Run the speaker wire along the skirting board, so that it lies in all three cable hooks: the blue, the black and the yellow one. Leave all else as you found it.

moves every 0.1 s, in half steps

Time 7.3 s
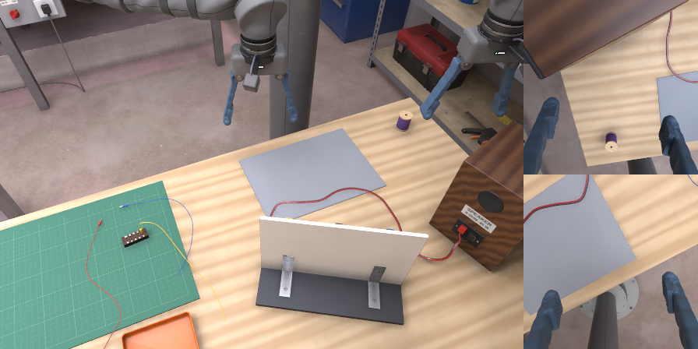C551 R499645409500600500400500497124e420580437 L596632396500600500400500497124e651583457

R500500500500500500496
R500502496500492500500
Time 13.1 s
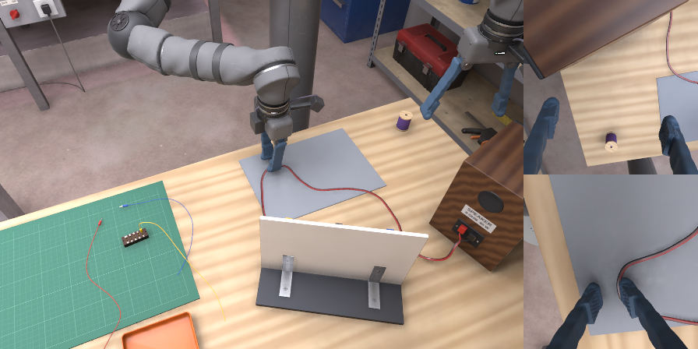C551 R505675406498600504537504407022e432614442 L596632396500600500400500497124e651583457

hold
hold
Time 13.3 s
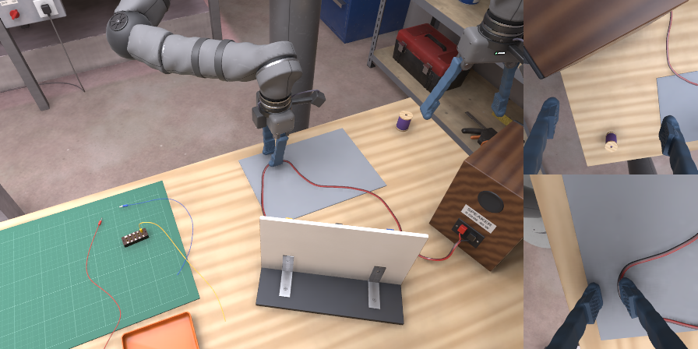C551 R506675409498600504537504407022e432614442 L596632396500600500400500497124e651583457

R503502504
hold
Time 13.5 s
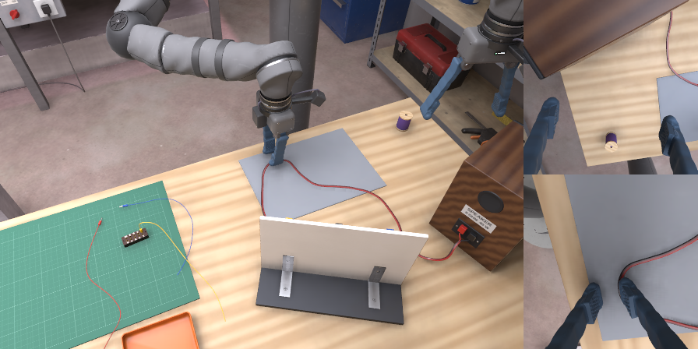C551 R506675409498600504537505407022e432614442 L596632396500600500400500497124e651583457

hold
R509502521e503510504
R518502539
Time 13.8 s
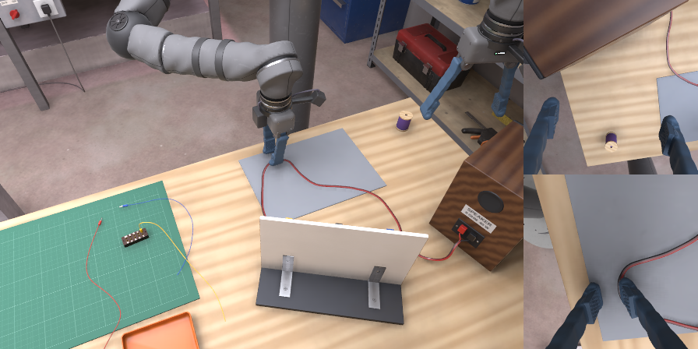C551 R506675410498600504537505407022e432615442 L596632396500600500400500497124e651583457

R523502554
R525504559
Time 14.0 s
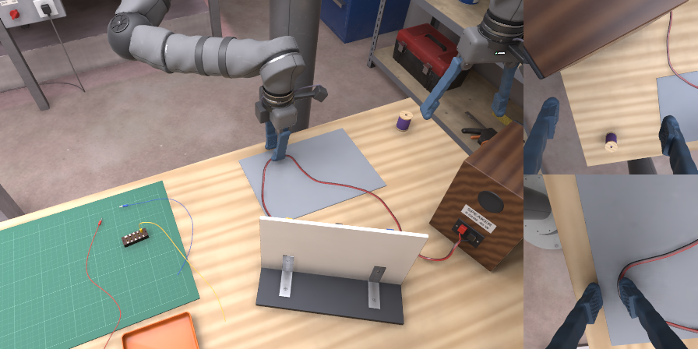C551 R508675414498600504537505407022e432615442 L596632396500600500400500497124e651583457

R525506559
R526508562
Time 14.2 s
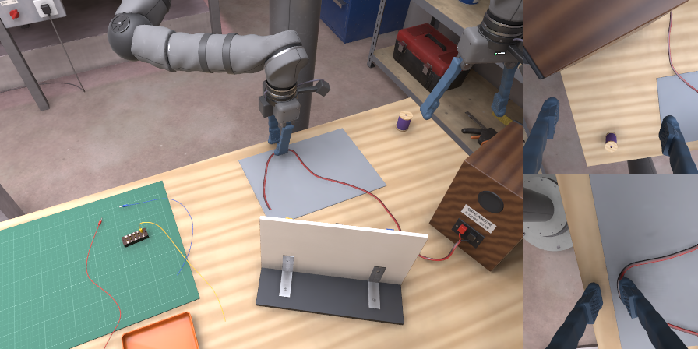C551 R510675419498600504537504407022e432616442 L596632396500600500400500497124e651583457

R532508574
R537508588
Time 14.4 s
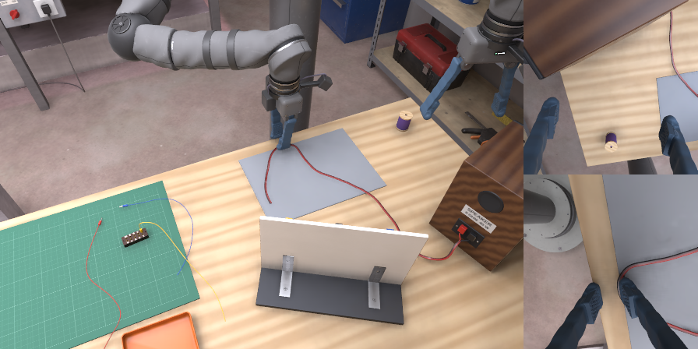C551 R511675424498600503537504407022e432616442 L596632396500600500400500497124e651583457

R529510581e512516504
R512504559501498498500
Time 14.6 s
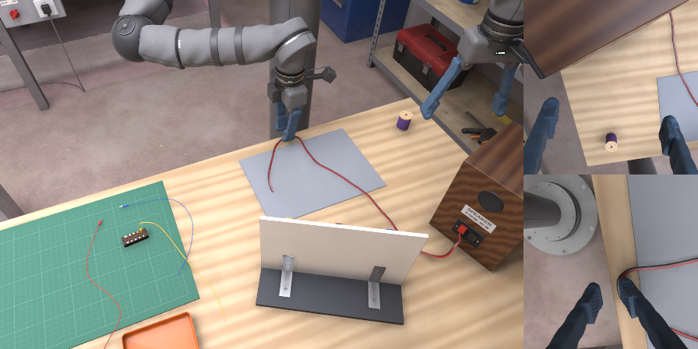C551 R514676431498600504537504407022e434617442 L596632396500600500400500497124e651583457

R502506535489498494500
R500508516474500488500
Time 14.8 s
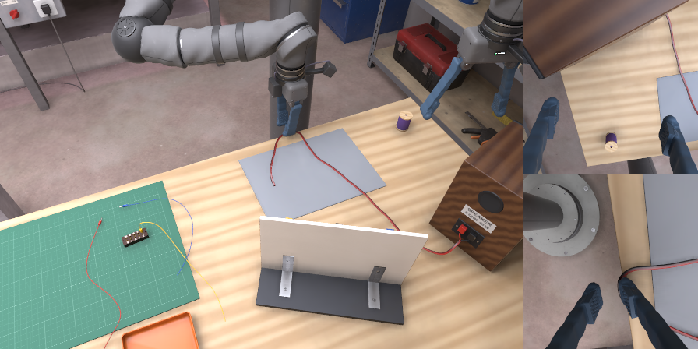C551 R515676434499600502538502407022e433618443 L596632396500600500400500497124e651583457

R503508499463500484500
R504506488455500482500
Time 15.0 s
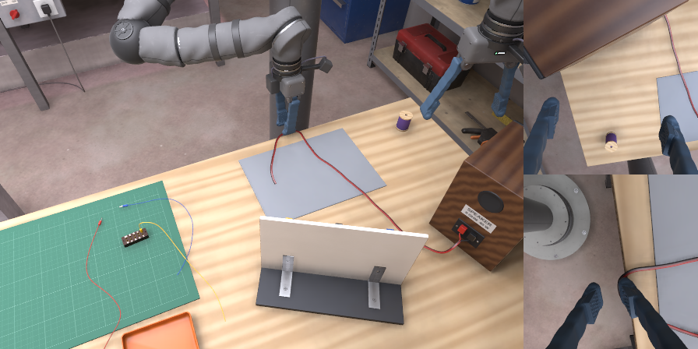C551 R515677435503600492537492408022e430621447 L596632396500600500400500497124e651583457

R506502481453500481500
R508500477453500481500
